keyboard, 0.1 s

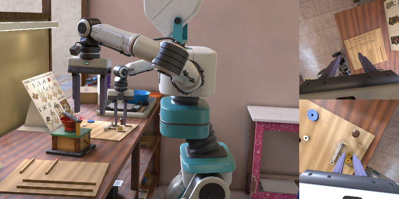R -132 530 2105, 0 100 0, 100 0 5, 31. L -183 300 1344, 0 100 0, -97 0 25, 75. Base. Camera 573, 1 19 98, 100 -3 0

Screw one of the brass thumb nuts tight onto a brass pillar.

R> f6
